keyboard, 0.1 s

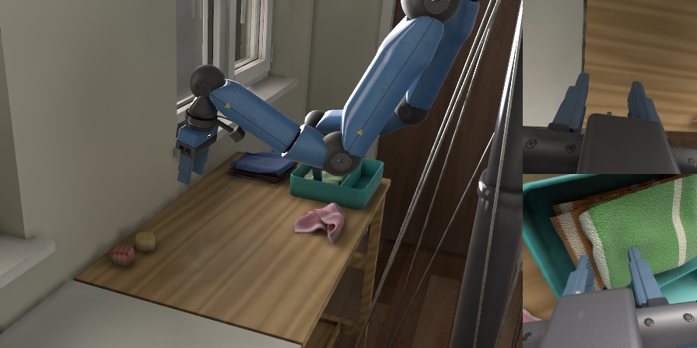R 234 794 1931, 16 91 37, 36 -41 84, 42. L -135 543 1288, -17 98 14, 44 -5 90, 47. Base. Camera 875, 2 39 92, 100 -4 0

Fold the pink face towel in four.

R> a1 r10 s3 k1 j1
